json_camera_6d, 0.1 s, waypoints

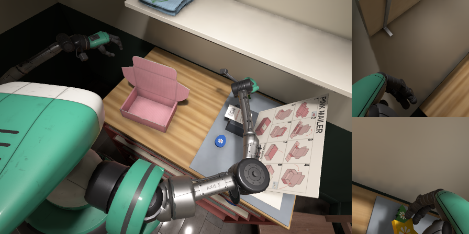R 321 -125 885, 2 34 94, 73 -65 21, 46, tips 15 15 124, 24 77 125, 6 76 125, -10 41 57, -22 41 52. L -297 -331 886, 36 17 92, -72 67 16, 36, tips 15 -21 124, 24 -72 125, 6 -73 125, -10 -40 66, -21 -39 60. Base. Camera 1640, 6 -50 -87
{"right": {"position": [0.321, -0.125, 0.885], "rotation": [-0.680, -0.684, 0.262, 0.733, -0.647, 0.212], "gripper": 0.046, "thumb": [0.015, 0.015, 0.124], "index": [0.024, 0.077, 0.125], "middle": [0.006, 0.076, 0.125], "ring": [-0.010, 0.041, 0.057], "little": [-0.022, 0.041, 0.052]}, "left": {"position": [-0.297, -0.331, 0.886], "rotation": [0.588, 0.720, -0.368, -0.723, 0.672, 0.161], "gripper": 0.036, "thumb": [0.015, -0.021, 0.124], "index": [0.024, -0.072, 0.125], "middle": [0.006, -0.073, 0.125], "ring": [-0.010, -0.040, 0.066], "little": [-0.021, -0.039, 0.060]}, "base": [0.000, 0.000, 0.000]}

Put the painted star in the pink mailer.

{"right": {"position": [0.293, -0.123, 0.844], "rotation": [-0.746, -0.634, 0.206, 0.662, -0.741, 0.116], "gripper": 0.032, "thumb": [0.016, 0.026, 0.123], "index": [0.023, 0.070, 0.124], "middle": [0.006, 0.070, 0.124], "ring": [-0.010, 0.042, 0.057], "little": [-0.021, 0.042, 0.051]}, "left": {"position": [-0.297, -0.330, 0.886], "rotation": [0.582, 0.726, -0.366, -0.729, 0.665, 0.161], "gripper": 0.037, "thumb": [0.015, -0.021, 0.124], "index": [0.024, -0.072, 0.126], "middle": [0.006, -0.072, 0.125], "ring": [-0.010, -0.041, 0.065], "little": [-0.021, -0.039, 0.060]}, "base": [0.000, 0.000, 0.000]}
